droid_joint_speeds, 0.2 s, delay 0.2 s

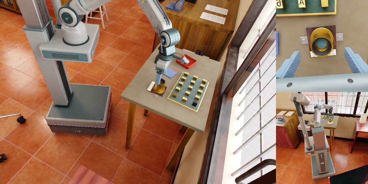R joints 9 51 -39 78 34 62 152, 584 -320 900, 2 -1 -100, -42 -91 0, 88. Torso joints 489. Base. Camera 417 -1014 1516, 6 68 -73, 100 2 9

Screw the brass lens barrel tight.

[-0.10, -0.20, -0.04, 0.30, -0.01, -0.20, -0.06, 0.09, 0.000, 0.000, 0.000, 0.00]
